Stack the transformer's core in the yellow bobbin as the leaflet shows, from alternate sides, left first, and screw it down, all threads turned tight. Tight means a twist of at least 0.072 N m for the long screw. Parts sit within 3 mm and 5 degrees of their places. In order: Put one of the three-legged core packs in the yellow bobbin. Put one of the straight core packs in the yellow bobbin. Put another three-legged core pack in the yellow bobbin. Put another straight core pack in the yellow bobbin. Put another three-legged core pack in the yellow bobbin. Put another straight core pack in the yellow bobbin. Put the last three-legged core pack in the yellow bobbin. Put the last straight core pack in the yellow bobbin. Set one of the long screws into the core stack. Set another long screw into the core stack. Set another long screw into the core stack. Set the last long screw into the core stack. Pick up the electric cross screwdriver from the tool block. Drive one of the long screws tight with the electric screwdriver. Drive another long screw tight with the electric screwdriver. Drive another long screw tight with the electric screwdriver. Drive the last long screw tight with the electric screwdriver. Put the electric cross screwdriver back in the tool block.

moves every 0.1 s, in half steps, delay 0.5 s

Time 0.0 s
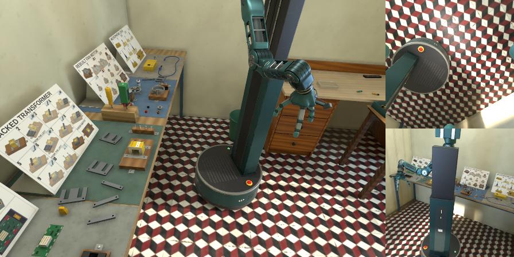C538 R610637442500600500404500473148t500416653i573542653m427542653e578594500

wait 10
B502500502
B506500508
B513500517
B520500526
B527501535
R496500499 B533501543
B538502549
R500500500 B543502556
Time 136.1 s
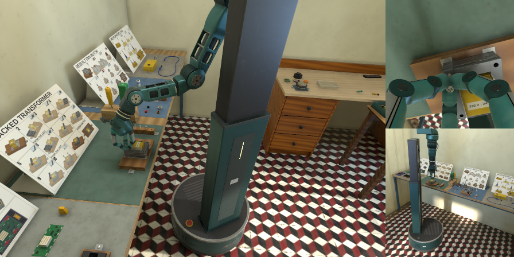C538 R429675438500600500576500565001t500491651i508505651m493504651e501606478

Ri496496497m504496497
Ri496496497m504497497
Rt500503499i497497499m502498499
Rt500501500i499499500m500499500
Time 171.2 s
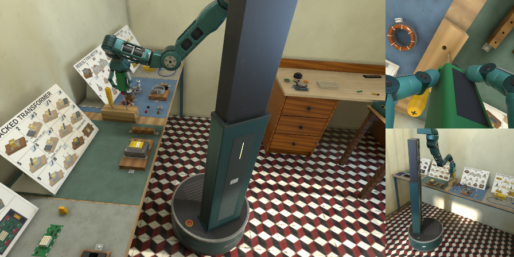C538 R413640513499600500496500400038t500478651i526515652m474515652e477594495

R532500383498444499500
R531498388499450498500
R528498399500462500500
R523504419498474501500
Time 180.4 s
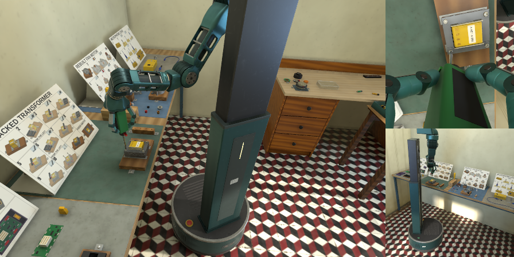C538 R428647438500600498571498429038t500478651i526515651m474515651e493599465

hold
hold
Rt500519491i466479477m534479477
hold
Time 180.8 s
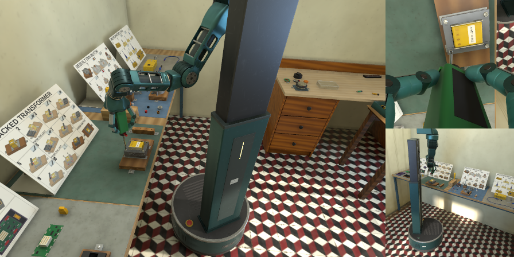C538 R428647438500600498571499430038t500478651i526515651m474515651e493599465

R502514501
hold
hold
hold
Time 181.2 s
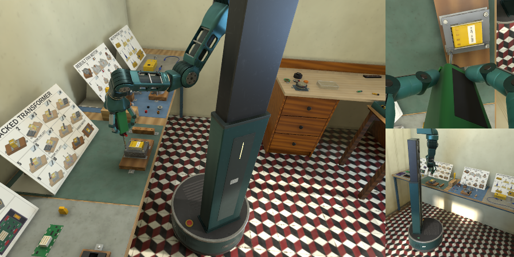C538 R428648438500600498571499430038t500478651i526515651m474515651e493599465

hold
R502514501
hold
hold
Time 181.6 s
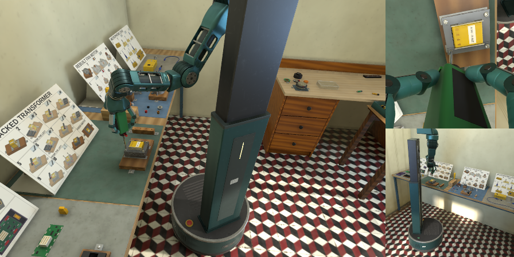C538 R428648438500600498571499429038t500478651i526515651m474515651e493599465

hold
hold
hold
hold
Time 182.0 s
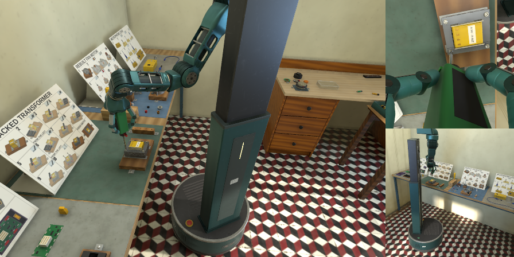C538 R428648438500600498571499429038t500478651i526515651m474515651e493599465

Ri466479478m534479477
hold
hold
R502512501499502498500
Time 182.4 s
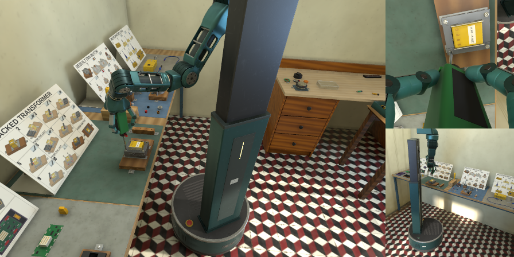C538 R428648438500600498571499430038t500478651i526515651m474515651e493599465

hold
Ri466479478m534479477
Ri466479478m534479477
Ri466479478m534479477
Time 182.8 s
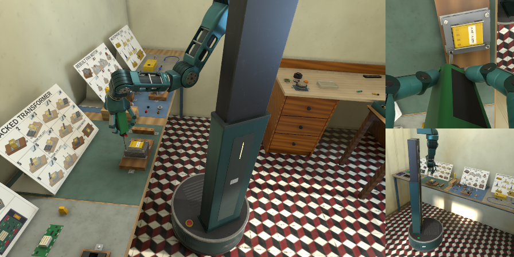C538 R428648438500600498572499430038t500478651i526515651m474515651e493599465

Ri466479478m534479477
Ri466479478m534479477
Ri466479478m534479477
Ri466479478m534479477
R502504501500500500500i466479478m534479477
R502498501498494501500i466479478m534479477
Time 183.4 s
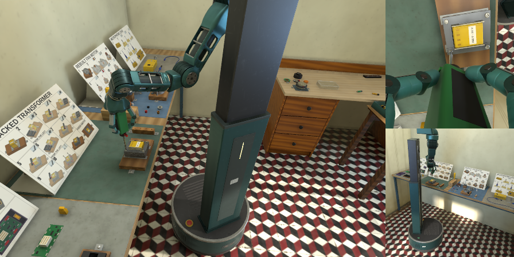C538 R428648438501600498573498431038t500478651i526515651m474515651e493599465

R502496501498492501500i466479478m534479477
R501494502500492500500i466479478m534479477
R502486499500494500500i466479477m534479477
R504478499i466479477m534479477
R512476499498502501500i466479477m534479477
R522478498500506500500i466479477m534479477
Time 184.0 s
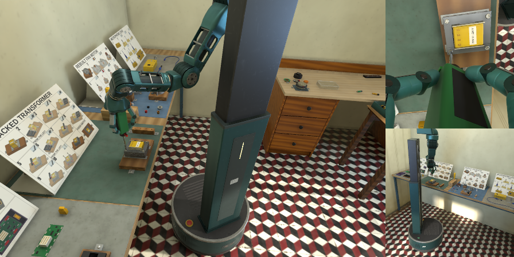C538 R428648438500600498575498434038t500478651i526515651m474515651e494600466

R543484496500508500500i466479477m534479477
R561492495500508500500i466479477m534479477
R571498495500508500500i466479478m534479477
R567502496500508500500i466478478m534479477
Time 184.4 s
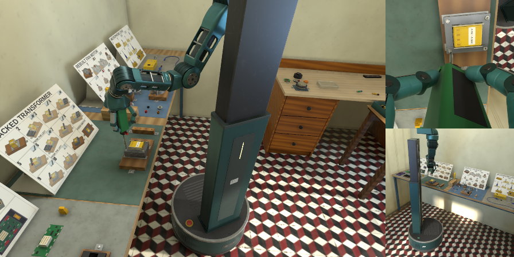C538 R429645438500600498577498436038t500478651i526515651m474515651e495600466

R553506496i466478478m534479477
R535510499501504498500i466478478m534479477
Ri466478477m534479477
R504502499500500500500i466478477m534479477
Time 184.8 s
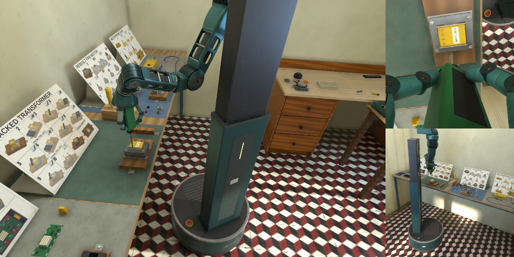C538 R438643438500600498574498432038t500478651i526515651m474515651e499603467

Ri466478478m534479477
Ri466478478m534479477
R501498502i466478477m534479476
R500502500502500499500i466478477m534479477
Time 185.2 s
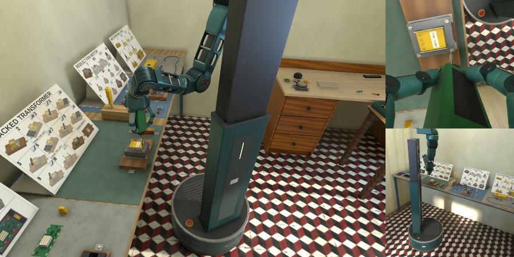C538 R448645437500600498571499429038t500478651i526515651m474515651e506606469

R500506500i466478477m534479477
R499510498502500499500i466478477m534479477
R500512500i466478477m534479477
R500512500t500519492i466478477m534479477
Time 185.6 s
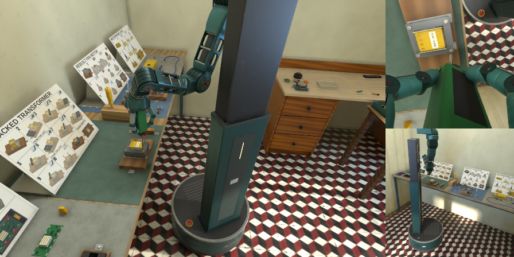C538 R448645437500600498571499430038t500478651i526515651m474515651e507606469

R502512501i466478477m534479477
R502512501i466478478m534479477
Ri466478477m534479476
Ri466478478m534479477
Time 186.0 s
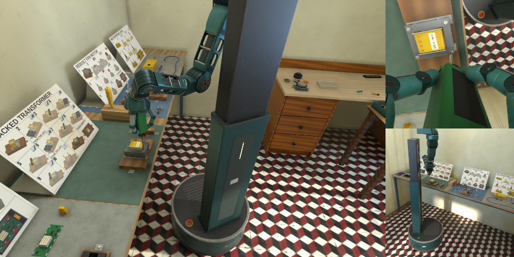C538 R448647437500600499571499430038t500478651i526515651m474515651e507606469

Ri466478477m534479477
R502512501i466478477m534479477
R502512501i466478477m534479477
Ri466478478m534479477
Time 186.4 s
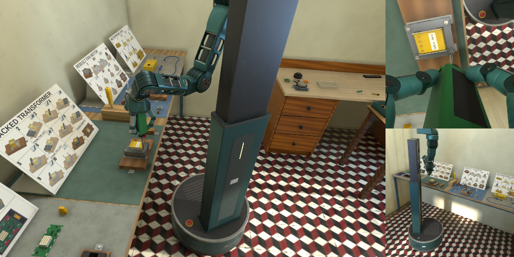C538 R448647437499600499571500430038t500478651i526515651m474515651e507606469

Ri466478477m534479477
Ri466478477m534479477
R502512501i466478477m534479477
R502512501i466478478m534479477
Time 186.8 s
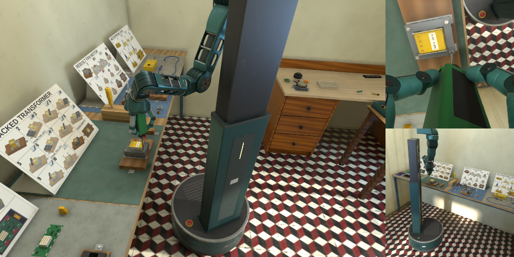C538 R448647437500600499571500430038t500478651i526515651m474515651e507606469

Ri466478478m534479477
Ri466478477m534479477
Ri466478477m534479477
R500512500i466478477m534479477
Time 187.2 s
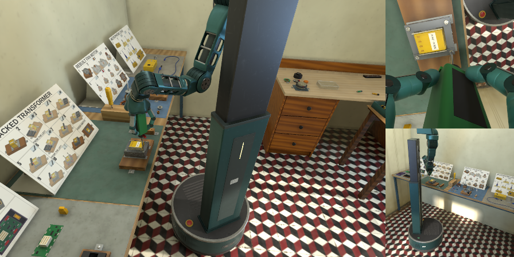C538 R448648437499600499571500430038t500478651i526515651m474515651e507606469

Ri466478478m534479477
R502512501i466478478m534479477
Ri466478478m534479477
R502512501i466478478m534479477
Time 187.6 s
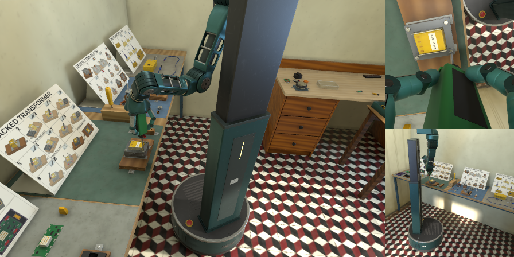C538 R448648437499600499571500430038t500478651i526515651m474515651e507606469

Ri466478478m534479477
Ri466478478m534479477
R502512501i466478478m534479477
Ri466478478m534479477
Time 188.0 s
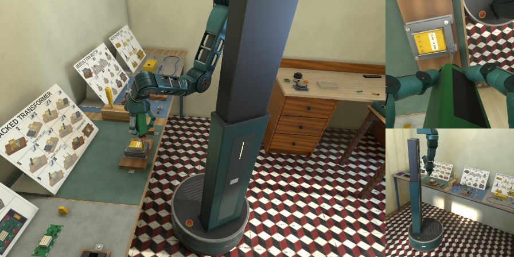C538 R448648437500600499571500430038t500478651i526515651m474515651e507606469

Ri466478478m534479477
R500512500i466478478m534479477
Ri466478478m534479477
Ri466478478m534479477
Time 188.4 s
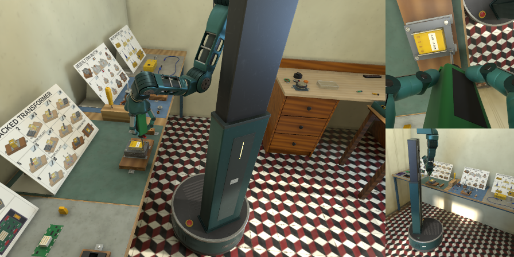C538 R448648437500600499571500430038t500478651i526515651m474515651e507606469

R502512501i466478478m534479477
Ri467478478m534479477
Ri467478478m534479477
Ri467478478m534479477
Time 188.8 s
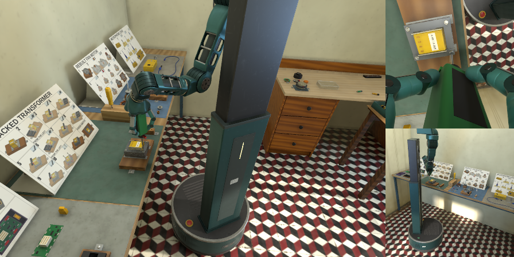C538 R448648437500600499571500430038t500478651i526515651m474515651e507606469

Ri467478478m534479477
Ri467478478m534479477
Ri467478478m534479477
R502506501500500500500i467478478m534479477
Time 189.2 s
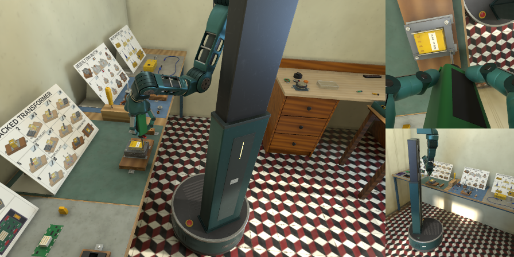C538 R448648437500600499572500430038t500478651i526515651m474515651e507606469

R502498501500496500500i467478478m534479477
R501496502500492500500i467478477m534479476
R501494502498492501500t500519491i467477477m534479476
R502488501498494501500i467477477m534479477
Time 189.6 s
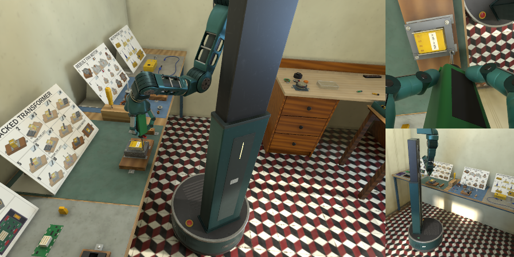C538 R448648437499600499573500431038t500478651i526515651m474515651e507606469

R502480501i467477477m534479477
R502476508500502500500i467477477m534479477
R500478516500506500500i467477477m534479477
R503486532500508500500i467477477m534479477
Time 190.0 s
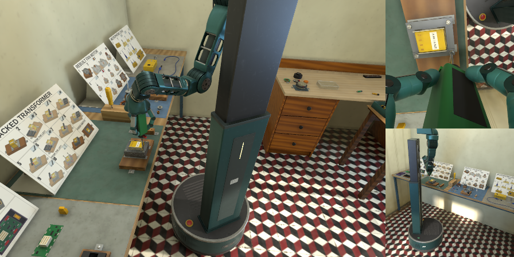C538 R448648437500600499576500435038t500478652i526515651m474515651e508607470

R505492548500508500500i467477477m534479477
R505496557500508500500i467477477m534479477
R505500555500508500500i467477477m534479477
R506506542500506500500i467477477m534479477
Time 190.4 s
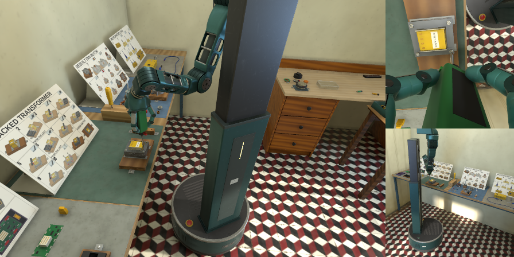C538 R448644438499600499577500436038t500478652i526515651m474515651e508607470

R504510528i467477477m534479477
R502508514i467477477m534479477
Ri467477477m534479477
R500498500i467477477m534479477
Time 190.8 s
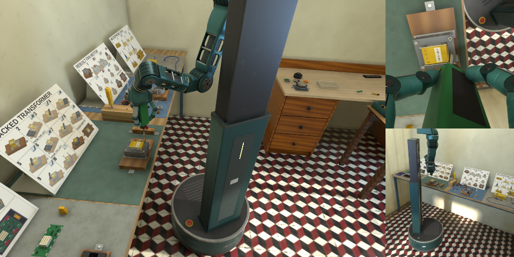C538 R449643447499600498573500431038t500478652i526515651m474515651e510609474

Ri467477477m534479477
Ri467477477m534479477
R500500500502502499500i467477477m534479477
R499504498504502501500i467477477m534479477
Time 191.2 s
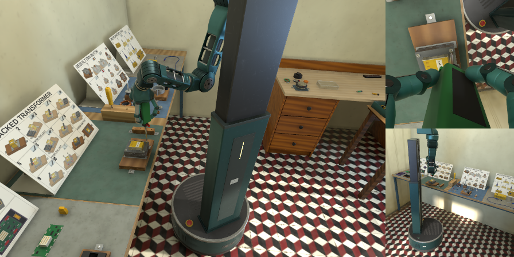C538 R450645453499600498571499430038t500478652i526515651m474515651e512610478

R499508498i467477477m534479477
R500512500i467477477m534479477
R501514502i467477477m534479477
R500514500i467477477m534479477
Ri467477478m534479477
R502512501i467477478m534479477
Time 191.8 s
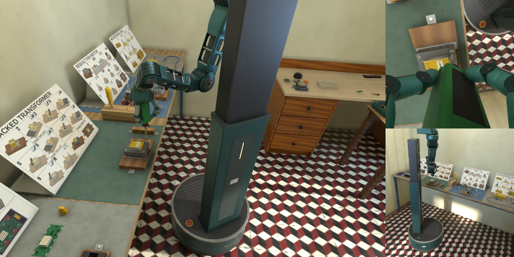C538 R449645453499600500571501429038t500478652i526515651m474515651e512610478

Ri467477478m534479477
Ri467477478m534479477
Ri467477478m534479477
Ri467477478m534479477
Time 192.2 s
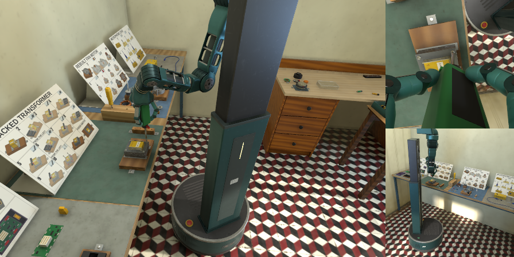C538 R449647453498600500571501429038t500478652i526515651m474515651e512610478

Ri467477478m534479477
Ri467477478m534479477
R502512499i467477478m534479477
Ri467477478m534478477
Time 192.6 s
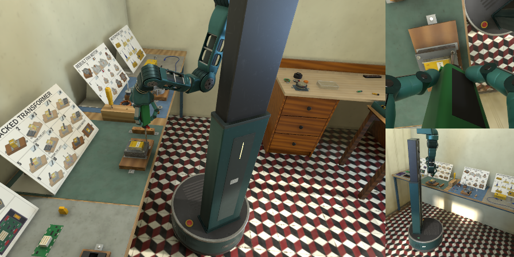C538 R449647453498600500571501429038t500478652i526515651m474515651e512610478

Ri467477478m534478477
R501512502i467477478m534478477
Ri467477478m534478477
Ri467477478m534478477
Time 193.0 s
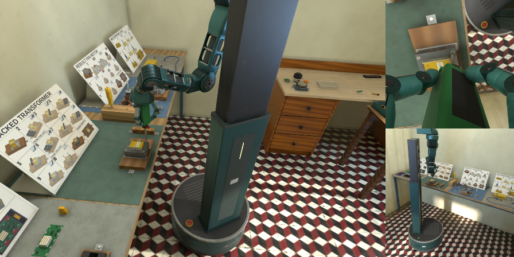C538 R449648453498600500571501429038t500478652i526515651m474515651e512610478

Ri467477478m534478477
Ri467477478m534478477
Ri467477478m534478477
R502512501i467477478m534478477
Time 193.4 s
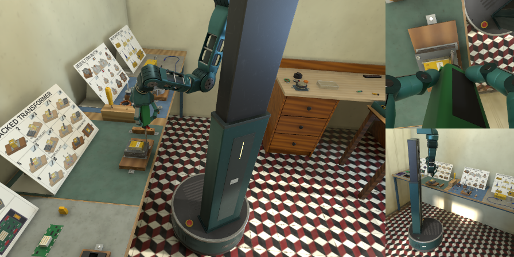C538 R449648452498600500571501429038t500478652i526515651m474515651e512610478

Ri467477478m534478477
Ri467477478m534478477
Ri467477478m534478477
Ri467477478m534478477
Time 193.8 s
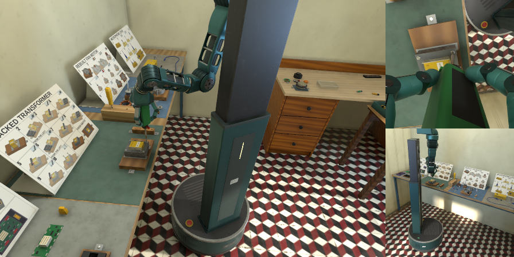C538 R449648453498600500571501429038t500478652i526515651m474515651e512610478

R500512500i467477478m534478477
Ri467477478m534478477
Ri467477478m534478477
Ri467477478m534478477
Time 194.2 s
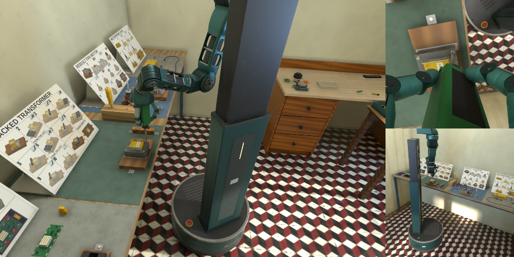C538 R449648453498600500571501429038t500478652i526515651m474515651e513610478

Ri467477478m534478477
Ri467477478m534478477
Ri467477478m534478477
Ri467477478m534478477
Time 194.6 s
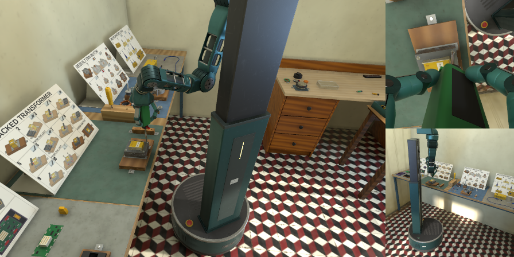C538 R449648453498600500571501429038t500478652i526515651m474515651e512610478

R502510499i467477478m534478477
R502504499500500500500i467477478m534478477
R502498501501494502500i467477478m534478477
R502496501501492502500i467477478m534478477
